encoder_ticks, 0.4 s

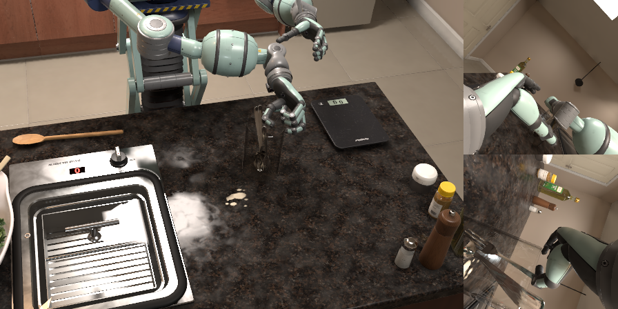R joints 79 -22 -93 53 3 -81 13, 668 172 175, 69 -67 -28, 70 72 0, 16, tips 17 25 106, 17 68 108, 6 43 74, -10 41 65. L joints -37 30 39 144 77 -25 55, 393 319 229, 61 -79 -7, -79 -59 -16, 96, tips 15 12 123, 21 -106 124, 4 -106 125, -13 -107 122. Torso joints 460. Camera 1706 -290 1144, -69 23 -68, 27 96 5
2950,1800,994,2655,2082,1128,2195,16,17,25,106,17,68,108,6,43,74,-10,41,65,1629,2385,2492,3685,2920,1762,2679,96,15,12,123,21,-106,124,4,-106,125,-13,-107,122,460

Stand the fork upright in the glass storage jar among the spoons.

2987,1817,1030,2702,2103,1096,2159,16,17,25,106,17,68,108,6,44,74,-10,41,65,1629,2385,2492,3686,2919,1762,2680,96,15,12,123,21,-106,124,4,-106,125,-13,-107,122,460
